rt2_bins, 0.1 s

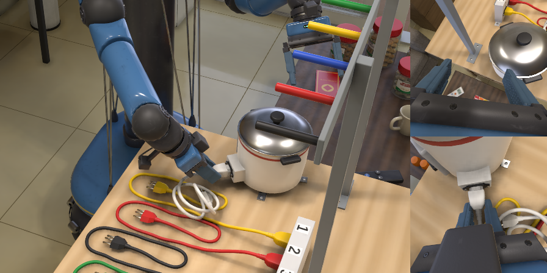R 623 31 42, -8 61 -79, 99 10 -2, 24. L 540 280 219, 72 3 -70, -27 -91 -32, 94. Camera 1685 -259 1094, -73 19 -65, 21 98 4

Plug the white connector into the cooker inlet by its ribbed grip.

0 128 131 128 130 129 129 255 128 128 128 128 128 128 0
